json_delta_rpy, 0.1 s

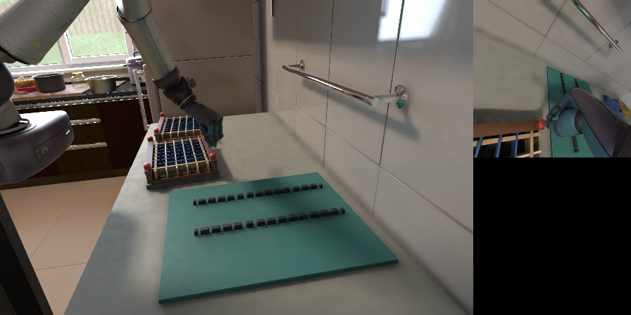R 511 207 120, 2 0 -100, 91 -41 1, 0, tips 14 39 125, 17 51 125, 7 44 72, -10 41 64, -22 39 58. Base. Camera 490 -651 437, 10 91 -40, 99 -13 -6

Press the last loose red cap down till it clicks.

{"arm": {"thumb": {"thumb_x": 0.1, "thumb_y": 3.2, "thumb_z": -1.2}, "index": {"index_x": 0.9, "index_y": -3.4, "index_z": -1.9}, "middle": {"middle_x": 0.0, "middle_y": 1.0, "middle_z": -2.3}, "ring": {"ring_x": 0.0, "ring_y": 0.0, "ring_z": -1.4}, "little": {"little_x": 0.0, "little_y": 0.8, "little_z": -2.2}}}
